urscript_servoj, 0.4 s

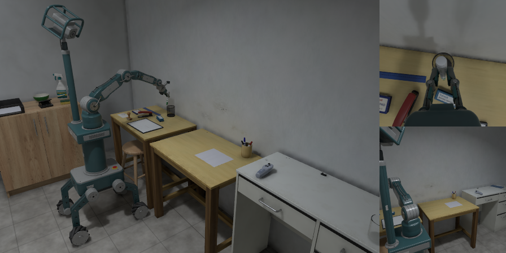R joints -12 56 58 0 26 0, 797 163 110, 62 13 -77, 20 -98 0, 14. Base. Camera -534 -2080 842, 54 76 -37, 82 -58 0
servoj([-0.2056, 0.9848, 1.0075, 0.0026, 0.4606, -0.0019])
rq_move(204)
set_base([0.000, 0.000, 0.0000])

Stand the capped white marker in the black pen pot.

servoj([-0.2071, 1.2326, 0.6873, -0.0103, 0.4902, 0.0174])
rq_move(253)
